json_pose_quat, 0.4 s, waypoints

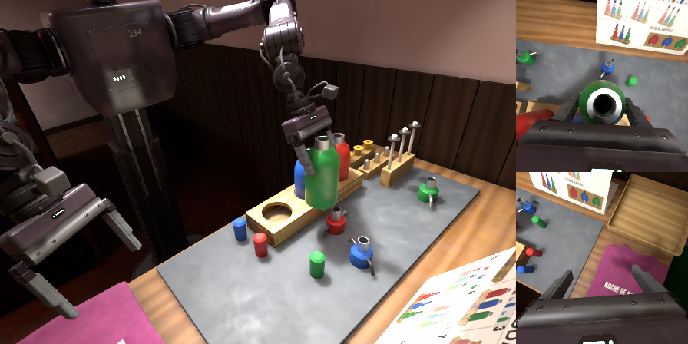R 646 -278 254, 39 22 -89, 48 -88 0, 110. L 643 207 223, 46 2 -89, 4 -100 0, 80. Base. Camera 1024 -270 585, -68 51 -53, 64 76 -8
{"right": {"position": [0.646, -0.278, 0.254], "rotation": [0.058, -0.942, -0.242, -0.223], "gripper": 0.110}, "left": {"position": [0.643, 0.207, 0.223], "rotation": [0.004, -0.971, -0.020, -0.238], "gripper": 0.080}, "base": [0.000, 0.000, 0.000]}

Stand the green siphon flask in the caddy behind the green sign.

{"right": {"position": [0.646, -0.279, 0.254]}, "left": {"position": [0.556, 0.138, 0.199], "rotation": [0.003, -0.971, -0.019, -0.237], "gripper": 0.070}}
